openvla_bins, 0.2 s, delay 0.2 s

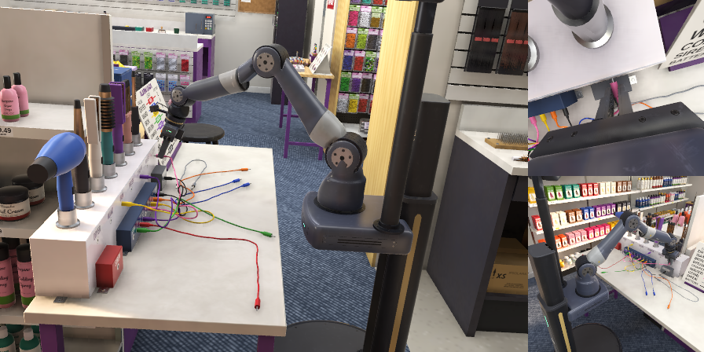R -360 -78 1707, -40 86 32, -1 -35 94, 11. Base. Camera 661, 7 -94 -35

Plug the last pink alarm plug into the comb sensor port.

125 128 128 128 128 128 0 128 128 128
